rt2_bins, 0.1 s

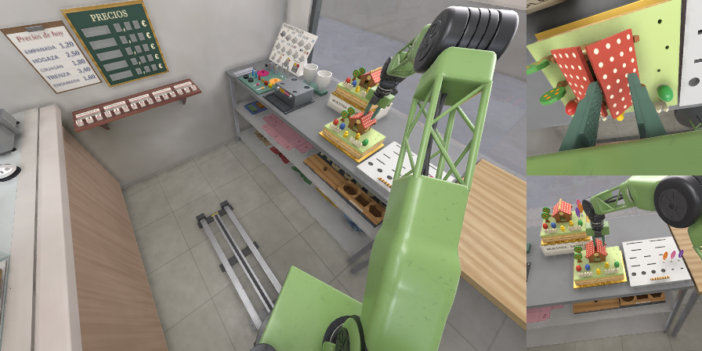R 1044 154 141, 2 4 -100, -45 -89 -5, 34. Camera 6 230 760, 54 29 -79, 47 -88 0

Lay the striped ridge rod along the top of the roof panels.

0 128 128 128 128 128 128 172
